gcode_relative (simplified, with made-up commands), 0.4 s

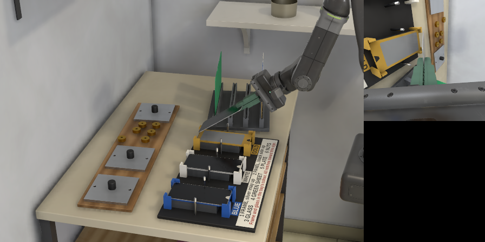R 491 -5 153, 80 10 -59, 58 7 81, 1. Base. Camera 17 1526 948, 35 -81 -47, -92 -39 -2

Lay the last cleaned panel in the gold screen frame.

G91 G1 X2.8 Y1.5 Z-17.2 A0.0 B0.1 C0.5 S0.0
